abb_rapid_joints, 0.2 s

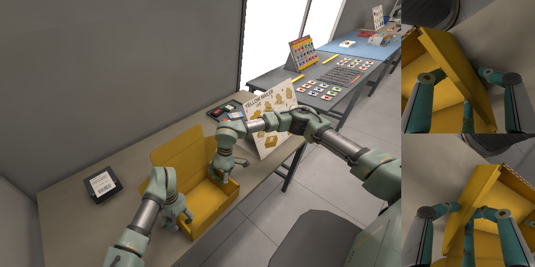R joints 91 24 -92 88 -112 97 124, 531 -67 52, -5 17 -98, 1 99 17, 17, tips 0 -25 144, 7 8 137, -10 8 138. L joints 85 33 -85 90 -127 111 111, 532 162 33, -5 -5 -100, -1 100 -5, 45, tips 0 31 147, 27 -15 147, -26 -15 147. Torso joints 267. Base. Camera 215 281 703, 60 -49 -64, -67 -74 -6
T_ROB_R: MoveAbsJ [90.9,24.5,-92.3,87.6,-111.9,96.9,123.6], vmax, fine, tool0;
T_ROB_R: g_MoveTo 16.7;
T_ROB_R: Set_thumb [0.0,-25.2,143.8];
T_ROB_R: Set_index [7.2,7.8,137.2];
T_ROB_R: Set_middle [-10.0,8.5,138.0];
T_ROB_L: MoveAbsJ [84.9,32.8,-85.3,90.0,-126.7,111.2,111.5], vmax, fine, tool0;
T_ROB_L: g_MoveTo 45.3;
T_ROB_L: Set_thumb [0.0,30.7,146.7];
T_ROB_L: Set_index [26.7,-15.4,146.6];
T_ROB_L: Set_middle [-26.4,-15.0,146.6];
Set_torso [266.6];
Set_base [0.0,0.0,0.0];

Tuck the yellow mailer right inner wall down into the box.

T_ROB_R: MoveAbsJ [91.0,24.6,-92.7,86.7,-111.5,97.6,122.3], vmax, fine, tool0;
T_ROB_R: g_MoveTo 23.2;
T_ROB_R: Set_thumb [0.0,-40.8,144.9];
T_ROB_R: Set_index [12.7,8.3,141.0];
T_ROB_R: Set_middle [-15.2,9.4,141.8];
T_ROB_L: g_MoveTo 45.2;
T_ROB_L: Set_thumb [0.0,29.9,146.3];
T_ROB_L: Set_index [27.3,-15.3,146.7];
T_ROB_L: Set_middle [-26.9,-14.4,146.6];
